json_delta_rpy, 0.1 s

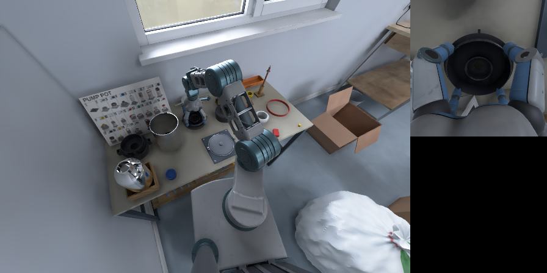R 634 136 59, 0 0 -100, -76 66 0, 135, tips 0 -78 158, 78 0 158, 0 77 158, -76 0 158. Base. Camera 10 154 783, 53 -8 -84, -14 -99 0

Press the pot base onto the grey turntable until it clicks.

{"arm": {"position": {"x": -16.5, "y": -10.6, "z": 8.4}, "rotation": {"roll": 0.1, "pitch": -0.2, "yaw": 1.0}, "grip": 0.75}}
